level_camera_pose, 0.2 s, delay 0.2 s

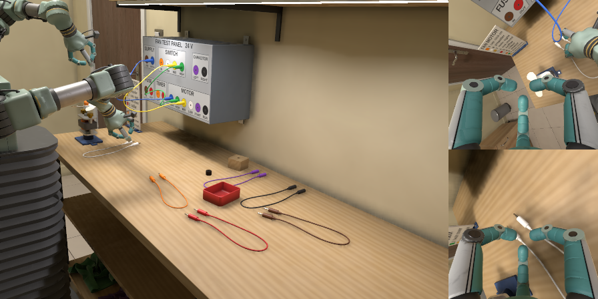R -390 485 1584, 35 80 49, -46 60 -65, 24, tips 0 -20 133, 18 10 132, -18 10 132. L -548 185 1618, 27 80 53, 59 30 -75, 24, tips 0 20 132, 17 -10 133, -17 -10 133. Base. Camera 533, 2 31 95, 100 -5 0
R403621646535580549454560435024t500500500i500500500m500500500 L363546655527580553559530425024t500500500i500500500m500500500 B500500500

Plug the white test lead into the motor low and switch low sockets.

R406628649539580546449560439025i501501500 Lm499499500
